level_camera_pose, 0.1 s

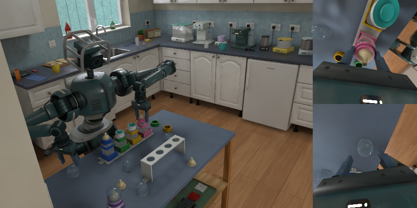R -476 787 1045, 4 99 9, -95 1 31, 76. L -129 751 1399, 0 100 0, -87 0 49, 58. Base. Camera 867, -2 42 91, 100 6 0
R381697511504599509405501531076 L468688600500600500413500549058 B500500500

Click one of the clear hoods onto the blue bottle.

R381701512 L468688600500600500413500550070
